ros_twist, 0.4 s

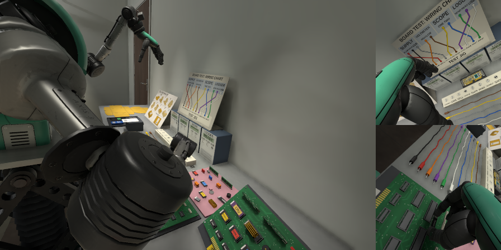R 344 -128 68, 1 -1 -100, 8 100 0, 10, tips 15 28 124, 15 63 126, 6 43 73, -10 40 65, -21 39 59. L 450 264 498, -1 0 -100, -100 0 1, 96, tips 15 12 123, 21 -106 124, 4 -106 125, -13 -107 122, -28 -104 102. Base. Camera 79 -610 478, 56 77 -31, 82 -57 9

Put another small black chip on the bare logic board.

right_twist: {linear: {x: -0.157, y: 0.049, z: -0.045}, angular: {x: -0.02, y: 0.00, z: -0.11}}
right_gripper: {position: 0.007}
right_thumb: {thumb_x: 0.000, thumb_y: 0.000, thumb_z: 0.000}
right_index: {index_x: 0.000, index_y: 0.000, index_z: 0.000}
right_middle: {middle_x: 0.000, middle_y: 0.000, middle_z: 0.000}
right_ring: {ring_x: 0.000, ring_y: 0.000, ring_z: 0.000}
right_little: {little_x: 0.000, little_y: 0.000, little_z: 0.000}
left_twist: {linear: {x: 0.000, y: 0.000, z: 0.000}, angular: {x: 0.00, y: 0.00, z: 0.00}}
left_gripper: {position: 0.096}
left_thumb: {thumb_x: 0.000, thumb_y: 0.000, thumb_z: 0.000}
left_index: {index_x: 0.000, index_y: 0.000, index_z: 0.000}
left_middle: {middle_x: 0.000, middle_y: 0.000, middle_z: 0.000}
left_ring: {ring_x: 0.000, ring_y: 0.000, ring_z: 0.000}
left_little: {little_x: 0.000, little_y: 0.000, little_z: 0.000}
cmd_vel: {linear: {x: 0.000, y: 0.000}, angular: {z: 0.000}}
